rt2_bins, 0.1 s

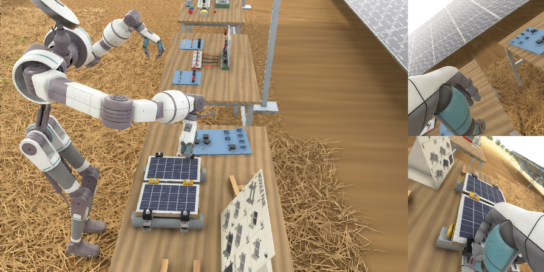R 720 -269 117, 1 1 -100, -31 -95 -1, 0, tips 24 43 133, 27 70 136, 9 56 79. L 444 524 291, 0 1 -100, -100 0 0, 40, tips 21 -28 153, 33 -89 155, 9 -88 155. Base. Camera 808 -1739 1232, -1 83 -56, 100 3 2

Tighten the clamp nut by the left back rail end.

0 128 128 128 128 128 128 255 128 128 128 128 128 128 128 128 128 128 128 128 128 128 128 170 128 128 128 128 128 128 128 128 128 128 128 128
